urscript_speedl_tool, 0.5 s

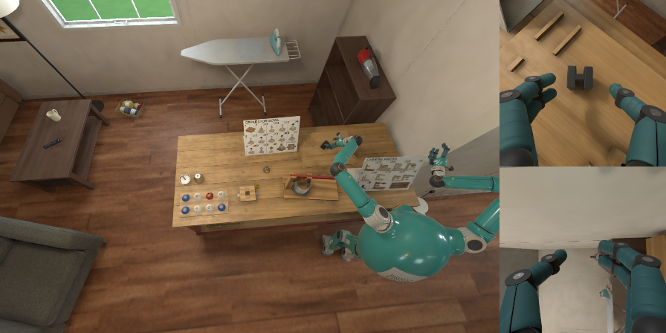R 1161 1082 631, 40 -1 92, 2 100 0, 43, tips 0 -31 146, 12 29 147, -12 29 147. L 647 1383 850, -37 82 44, 74 -2 67, 72, tips 0 45 146, 12 -44 147, -12 -44 147. Base. Camera 2351, 1 91 42, 100 -1 0

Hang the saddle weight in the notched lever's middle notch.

speedl(in_tool([0.000, 0.000, 0.000, 0.00, 0.00, 0.00]), a=5) # right
rq_move(168) # right
set_thumb([0.000, 0.000, 0.000]) # right
set_index([0.000, 0.000, 0.000]) # right
set_middle([0.000, 0.000, 0.000]) # right
speedl(in_tool([-0.007, -0.004, 0.021, 0.02, 0.00, 0.01]), a=5) # left
rq_move(120) # left
set_thumb([0.000, -0.008, 0.000]) # left
set_index([0.000, 0.010, 0.000]) # left
set_middle([0.000, 0.011, 0.000]) # left
set_base([0.000, 0.000, 0.000])
